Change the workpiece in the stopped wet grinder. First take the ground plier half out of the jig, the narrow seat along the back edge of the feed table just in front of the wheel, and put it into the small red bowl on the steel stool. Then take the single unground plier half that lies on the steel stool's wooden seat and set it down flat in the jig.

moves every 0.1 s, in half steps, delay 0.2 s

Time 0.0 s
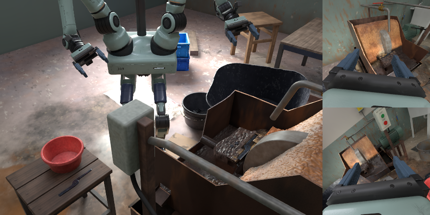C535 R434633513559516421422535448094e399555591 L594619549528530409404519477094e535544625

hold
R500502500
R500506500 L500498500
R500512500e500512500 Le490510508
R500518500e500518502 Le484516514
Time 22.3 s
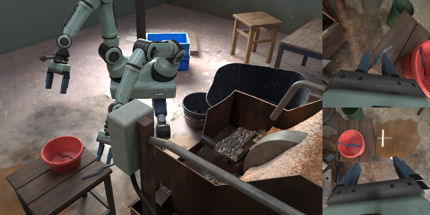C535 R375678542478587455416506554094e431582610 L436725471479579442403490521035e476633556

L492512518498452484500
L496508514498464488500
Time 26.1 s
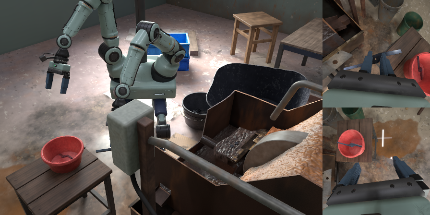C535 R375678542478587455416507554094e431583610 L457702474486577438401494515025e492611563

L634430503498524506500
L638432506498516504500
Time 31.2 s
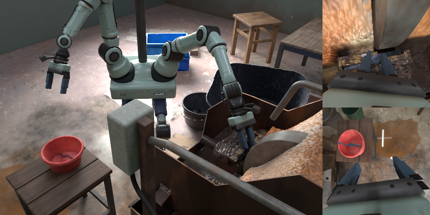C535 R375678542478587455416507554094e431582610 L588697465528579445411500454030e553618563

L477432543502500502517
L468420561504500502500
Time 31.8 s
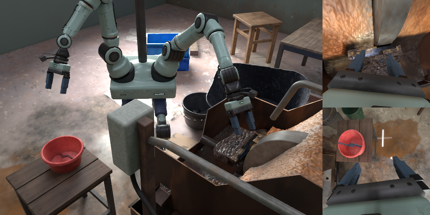C535 R375678542478587455416506554094e431582610 L583681476528580447411500454070e551603576

L468440561508500504500
L479464537
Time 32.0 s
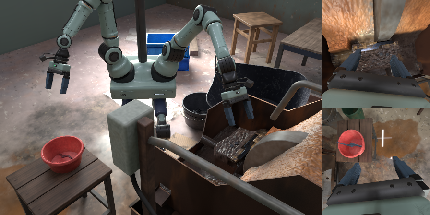C535 R375678542478587455416506554094e431582610 L579673483527581448411500454094e549598583

hold
hold
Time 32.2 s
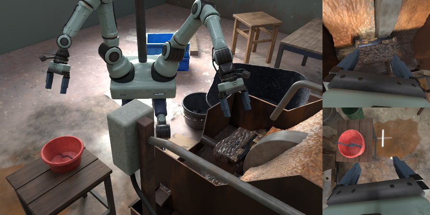C535 R375678542478587455416507554094e431582610 L577668488526582450411500454094e548595587

hold
hold
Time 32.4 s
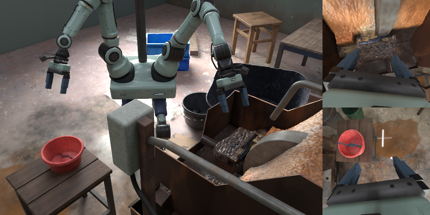C535 R375678542478587455416507554094e431582610 L576667489525583450411500454094e548595588

hold
hold
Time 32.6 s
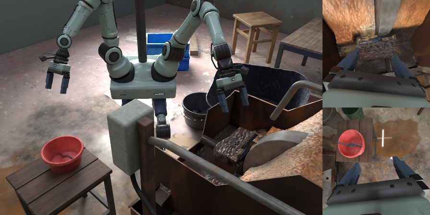C535 R375678542478587455416507554094e431582610 L576667489525583450411500454094e548595588

hold
hold
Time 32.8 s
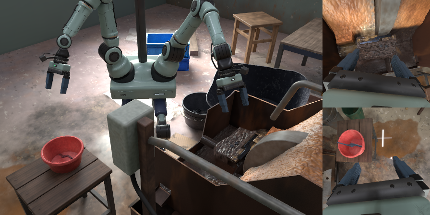C535 R375678542478587455416507554094e431582610 L576667489525583451411500454094e548595588

hold
hold
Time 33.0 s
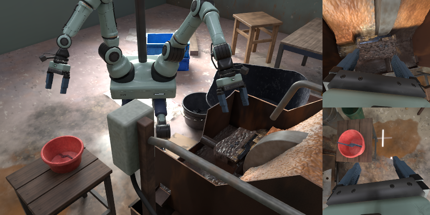C535 R375678542478587455416507554094e431582610 L576667489525583451411500454094e548595588

hold
hold
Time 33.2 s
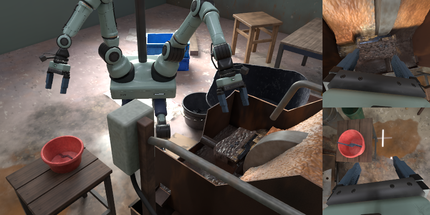C535 R375678542478587455416507554094e431582610 L576667489525583451411500454094e548595588

done
